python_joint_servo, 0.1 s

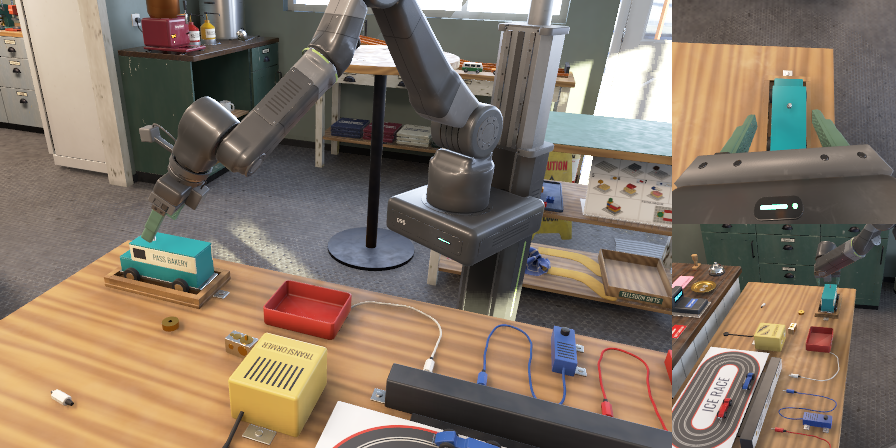R joints 2 52 75 -42 42 80, 707 -176 134, 26 -46 -85, -81 -58 6, 75. Torso joints 487. Base. Camera 1031 675 547, -59 -68 -43, -76 65 2
arm.servo_j([0.042, 0.911, 1.318, -0.726, 0.734, 1.393])
arm.gripper.move(0.075)
torso.move(0.487)
base.move(0.000, 0.000, 0.000)

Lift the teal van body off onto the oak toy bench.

arm.servo_j([0.056, 0.915, 1.362, -0.818, 0.688, 1.590])
